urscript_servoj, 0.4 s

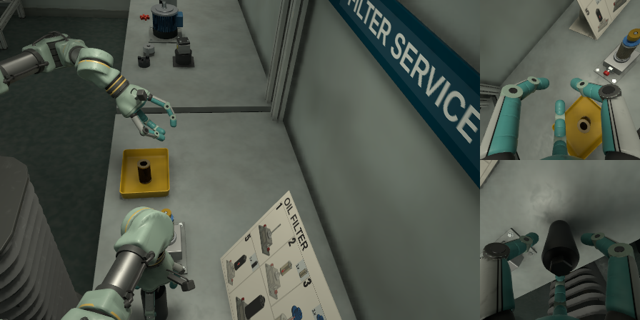R joints 91 37 -97 105 -122 101 13, 486 -173 103, -1 -1 -100, -92 -38 1, 76, tips 0 -46 147, 39 23 146, -39 23 147. L joints 73 62 -60 129 -142 83 -71, 533 226 251, 68 -30 -67, -41 -91 0, 40, tips 0 28 147, 25 -14 147, -24 -14 146. Torso joints 350. Base. Camera 521 -607 931, 20 70 -68, 98 -19 10
servoj([1.5843, 0.6508, -1.6967, 1.8246, -2.1352, 1.7608, 0.2348]) # right
rq_move(119) # right
set_thumb([0.000, -0.046, 0.147]) # right
set_index([0.039, 0.023, 0.146]) # right
set_middle([-0.039, 0.023, 0.147]) # right
servoj([1.2682, 1.0819, -1.0424, 2.2546, -2.4863, 1.4433, -1.2434]) # left
rq_move(183) # left
set_thumb([0.000, 0.028, 0.147]) # left
set_index([0.025, -0.014, 0.147]) # left
set_middle([-0.024, -0.014, 0.146]) # left
set_torso([0.350])
set_base([0.000, 0.000, 0.0000])

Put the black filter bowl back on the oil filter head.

servoj([1.5756, 0.6515, -1.6982, 1.8245, -2.1413, 1.7521, 0.2396]) # right
rq_move(145) # right
set_thumb([0.000, -0.038, 0.147]) # right
set_index([0.033, 0.019, 0.147]) # right
set_middle([-0.033, 0.019, 0.147]) # right
rq_move(182) # left
set_index([0.026, -0.015, 0.147]) # left
set_middle([-0.025, -0.014, 0.146]) # left
